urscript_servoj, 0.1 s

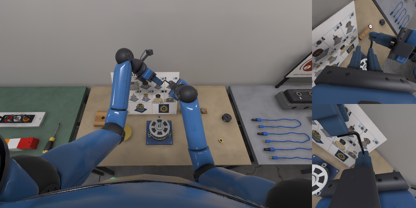R joints -19 9 115 -4 -77 -44, 600 -54 284, 72 17 -67, 64 -53 55, 4. L joints -5 29 97 40 -107 157, 595 32 325, 13 -63 -77, -76 -56 33, 20. Torso joints 826. Base. Camera 101 6 888, 53 4 -84, 8 -100 0
servoj([-0.3285, 0.1631, 2.0018, -0.0711, -1.3363, -0.7629]) # right
rq_move(244) # right
servoj([-0.0920, 0.5035, 1.6975, 0.6974, -1.8715, 2.7385]) # left
rq_move(200) # left
set_torso([0.826])
set_base([0.000, 0.000, 0.0000])

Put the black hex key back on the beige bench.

servoj([-0.3273, 0.1605, 2.0064, -0.0697, -1.3369, -0.7633]) # right
rq_move(254) # right
servoj([-0.0938, 0.5019, 1.7022, 0.6964, -1.8725, 2.7407]) # left
set_base([0.024, 0.013, -0.0001])
